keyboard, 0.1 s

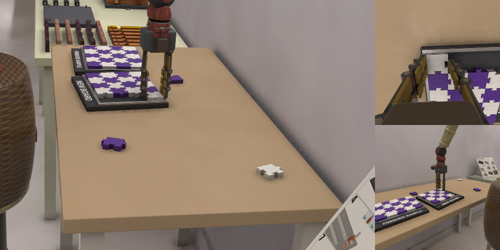R -43 613 1694, 0 100 0, -94 0 -33, 44. Base. Camera 659, 3 39 92, 100 -9 0

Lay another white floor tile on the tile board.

> z30
